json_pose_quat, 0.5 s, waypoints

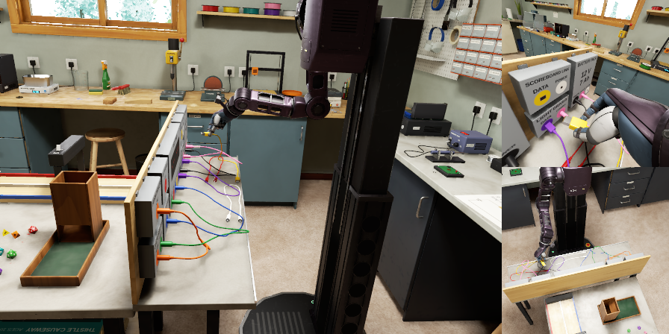R 392 -299 197, 47 14 -87, 26 -97 -1, 6, tips 13 26 105, 13 51 106, 6 38 54, -8 36 49, -18 35 44. Base. Camera 347 1062 611, -8 -92 -38, -100 7 6
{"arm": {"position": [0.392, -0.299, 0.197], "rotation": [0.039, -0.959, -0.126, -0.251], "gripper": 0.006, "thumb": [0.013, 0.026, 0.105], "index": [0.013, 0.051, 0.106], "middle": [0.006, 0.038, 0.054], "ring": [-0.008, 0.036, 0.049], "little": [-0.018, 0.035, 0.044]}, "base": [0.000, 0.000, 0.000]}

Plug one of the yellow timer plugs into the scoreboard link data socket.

{"arm": {"position": [0.433, -0.295, 0.192], "rotation": [-0.019, -0.975, 0.033, -0.219], "gripper": 0.000, "thumb": [0.013, 0.036, 0.102], "index": [0.015, 0.040, 0.103], "middle": [0.006, 0.038, 0.055], "ring": [-0.008, 0.035, 0.048], "little": [-0.018, 0.034, 0.043]}}
